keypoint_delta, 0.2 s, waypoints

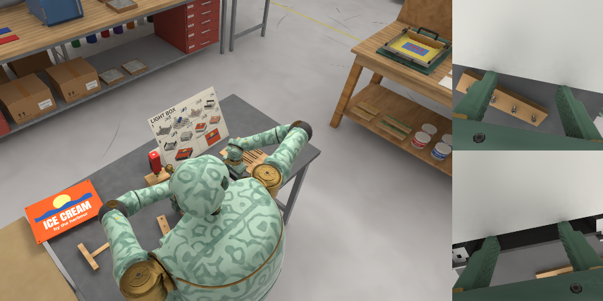R 98 1223 968, 1 100 2, -71 0 71, 67. L -123 1220 748, -2 100 -4, 71 -1 -71, 66. Base. Camera 1305, 4 73 68, 100 -5 0

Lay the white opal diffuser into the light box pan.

R500501499493501497501501491 L509500504502501513508499506 B500500500
